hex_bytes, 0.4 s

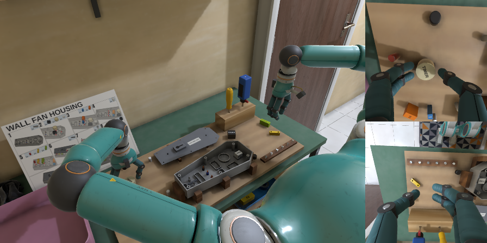R 336 563 761, 0 100 0, -80 -1 -60, 24, tips 0 -21 146, 12 20 147, -12 20 147. L -248 684 565, -2 100 -2, 85 3 52, 48, tips 0 33 145, 12 -32 146, -12 -32 146. Base. Camera 736, -5 60 80, 100 7 0

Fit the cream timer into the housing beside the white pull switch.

800800800800800800CDD800800800800800800800800800802801808800800800B3E8007C8800800841801800841801800800800
